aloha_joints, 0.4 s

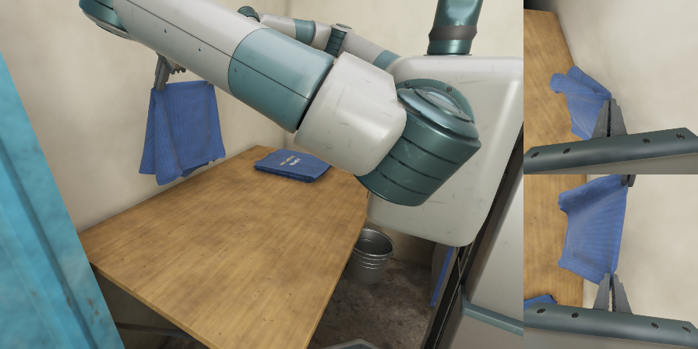R joints 114 40 -97 92 -105 70 -32, 804 -248 441, 68 3 -73, 73 -7 68, 6. L joints 116 12 -102 75 -98 60 -29, 828 -33 443, 67 -19 -72, 72 -7 69, 3. Torso joints 721. Base. Camera 61 584 538, 48 -78 -41, -85 -52 -1
[2.019, 0.205, -1.786, 1.303, -1.712, 1.056, -0.504, 0.03, 1.996, 0.705, -1.699, 1.598, -1.833, 1.220, -0.551, 0.05, 0.721, 0.000, 0.000, 0.000]

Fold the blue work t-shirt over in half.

[2.025, 0.131, -1.823, 1.247, -1.789, 1.081, -0.351, 0.01, 1.939, 0.709, -1.666, 1.460, -1.793, 1.090, -0.793, 0.03, 0.721, 0.000, 0.000, 0.000]
